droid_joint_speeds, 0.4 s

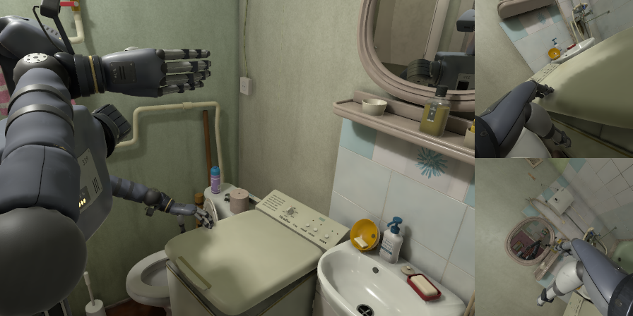R joints 109 32 -48 139 -128 90 -22, 359 11 1596, 36 93 -5, 93 -36 8, 96, tips 15 -12 123, 21 106 124, 4 106 125, -13 107 122, -28 104 102. L joints -52 17 27 101 -51 24 85, 251 428 876, 46 -12 -88, -89 -10 -45, 96, tips 15 12 123, 23 -104 125, 4 -107 126, -13 -107 122, -28 -104 102. Torso joints 870. Camera 555 -589 1688, -13 90 -43, 99 14 0

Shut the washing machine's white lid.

[0.00, -0.01, -0.01, -0.02, -0.01, -0.01, -0.01, 0.00, 0.000, 0.000, 0.000, 0.000, 0.000, 0.000, 0.000, 0.000, 0.000, 0.000, 0.000, 0.000, 0.000, 0.000, 0.000, 0.28, -0.22, 0.04, -0.37, -0.01, 0.21, -0.32, 0.00, 0.000, 0.000, 0.000, -0.005, -0.003, -0.001, 0.000, 0.000, 0.000, 0.000, 0.000, 0.000, 0.000, 0.000, 0.000, -0.001]
